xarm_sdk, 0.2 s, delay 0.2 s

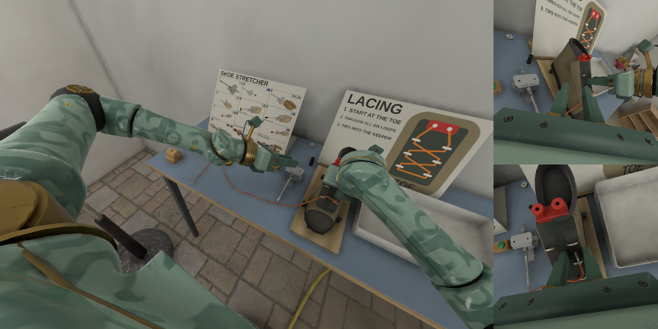R 559 -17 137, 56 0 -83, 2 -100 1, 26. L 521 141 193, 61 -70 -37, -59 -71 38, 24. Base. Camera 135 44 572, 58 37 -72, 54 -84 0
right.set_servo_cartesian([559.5, -16.6, 137.2, 179.3, -34.2, 1.5])
right.set_gripper_position(202)
left.set_servo_cartesian([521.3, 141.0, 192.6, 134.2, -57.8, 1.6])
left.set_gripper_position(186)
base.move(0.0, 0.0, 0.0)

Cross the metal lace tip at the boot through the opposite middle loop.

right.set_servo_cartesian([562.3, -16.5, 134.0, 179.3, -34.2, 1.5])
left.set_servo_cartesian([521.3, 141.1, 192.6, 134.2, -57.8, 1.6])
base.move(-0.1, 0.0, 0.0)
